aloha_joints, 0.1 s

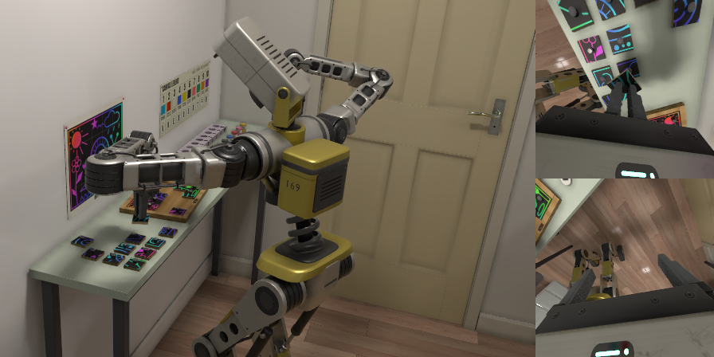R joints -3 107 34 131 -57 100 -131, 269 -300 257, 0 0 -100, 0 -100 0, 110. L joints 101 73 -105 133 -90 85 -36, 317 268 86, -1 1 -100, 100 -9 -1, 11. Torso joints 354. Base. Camera -942 1292 904, 57 -72 -39, -76 -65 9
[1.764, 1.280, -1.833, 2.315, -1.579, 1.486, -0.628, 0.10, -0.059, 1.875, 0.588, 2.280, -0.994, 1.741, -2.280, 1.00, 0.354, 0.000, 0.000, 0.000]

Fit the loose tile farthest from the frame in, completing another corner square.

[1.750, 1.014, -1.818, 2.198, -1.551, 1.437, -0.895, 0.00, -0.058, 1.876, 0.589, 2.278, -0.991, 1.742, -2.281, 1.00, 0.353, 0.000, 0.000, 0.000]
